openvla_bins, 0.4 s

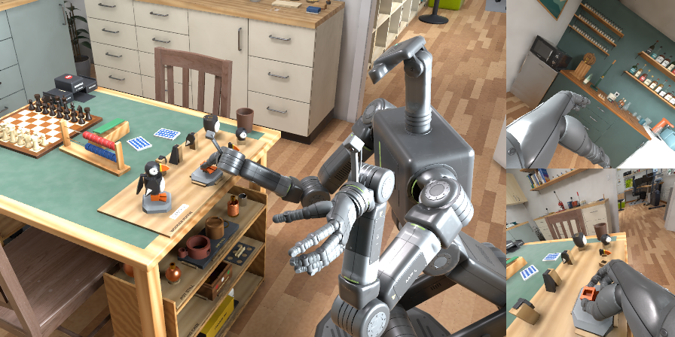R -159 -18 1769, -68 33 65, 47 -48 74, 12, tips 15 29 124, 15 66 125, 6 45 63, -10 43 56, -22 42 51. L 58 115 885, -95 29 -7, -19 -41 89, 96, tips 15 12 123, 21 -106 124, 4 -106 125, -13 -107 122, -28 -104 102. Base. Camera 1295, 1 -85 -53

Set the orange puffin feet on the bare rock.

128 130 129 128 128 128 0 128 128 128 128 128 128 128 128 128 128 128 128 128 128 128 128 128 128 128 128 128 255 128 128 128 128 128 128 128 128 128 128 128 128 128 128 128 128 128 128
